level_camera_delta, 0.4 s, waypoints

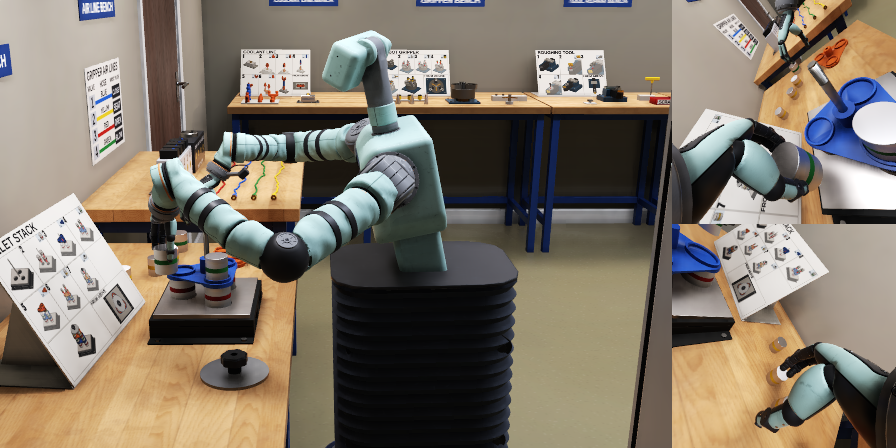R -343 560 1935, 0 100 0, -90 0 -43, 58, tips 13 4 105, 18 74 105, 3 75 106. L -358 529 1571, 0 100 -1, 51 -1 -86, 41, tips 13 -11 105, 17 -65 105, 4 -64 105. Base. Camera 707, 0 28 96, 100 0 0

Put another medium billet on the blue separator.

R500500500500500500501t500500500i500500500m500500500 L517500569501502500485t501483498i499510499m500507498 B500500500
